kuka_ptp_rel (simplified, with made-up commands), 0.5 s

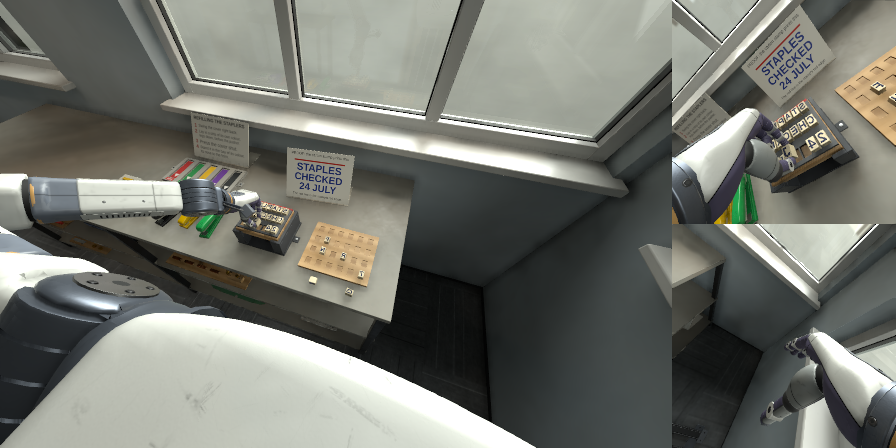R joints 16 141 -51 130 -40 8 158, 346 -471 304, 0 0 -100, 100 0 0, 96, tips 15 -12 123, 21 106 124, 4 106 125, -13 107 122, -28 104 102. L joints 23 94 -56 122 36 -36 64, 422 421 127, 0 0 -100, -100 -6 0, 9, tips 15 -30 124, 16 -63 125, 6 -44 67, -10 -42 59, -22 -41 53. Torso joints 752. Base. Head 22 53. Camera 118 28 675, 56 23 -80, 38 -93 0

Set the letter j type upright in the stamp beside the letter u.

R: PTP_REL {A1 0.13, A2 -0.04, A3 -0.11, A4 -0.02, A5 -0.03, A6 0.05, A7 -0.06}
L: PTP_REL {A1 -0.75, A2 -1.67, A3 -1.16, A4 -1.17, A5 -3.74, A6 -0.06, A7 3.00}
L: GRIP(0.0)
